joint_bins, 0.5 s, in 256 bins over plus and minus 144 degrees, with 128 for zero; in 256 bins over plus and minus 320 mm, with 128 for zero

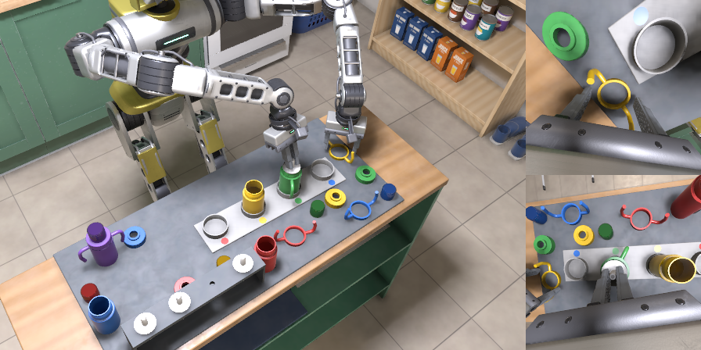R joints 112 -10 -119 70 -76 61 69, 507 106 137, 33 5 -94, 14 -99 0, 12. L joints 102 52 -123 88 -81 67 -14, 481 319 37, 0 1 -100, -73 -68 0, 75. Torso joints 390. Base. Camera 1141 -494 1185, -48 38 -79, 58 81 4

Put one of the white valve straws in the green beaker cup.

128 128 128 128 128 128 128 57 126 128 128 127 128 127 128 80 128 128 128 128
